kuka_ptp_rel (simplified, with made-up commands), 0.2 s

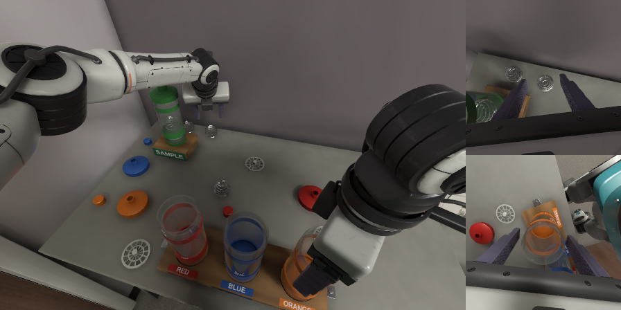R joints 89 40 -75 140 100 -100 -129, 266 -133 163, 0 -1 -100, -76 65 -1, 100. L joints 98 4 -122 43 93 -54 54, 747 121 114, 52 9 -85, 16 -99 0, 70. Torso joints 393. Base. Head 3 45. Camera 151 4 514, 70 4 -71, 5 -100 0

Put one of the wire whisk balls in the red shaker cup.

R: PTP_REL {A1 -1.08, A2 0.03, A3 1.05, A4 0.38, A5 -0.51, A6 -0.74, A7 -18.32}
L: PTP_REL {A1 -3.49, A2 -0.77, A3 -0.96, A4 -1.88, A5 -2.70, A6 4.05, A7 0.20}
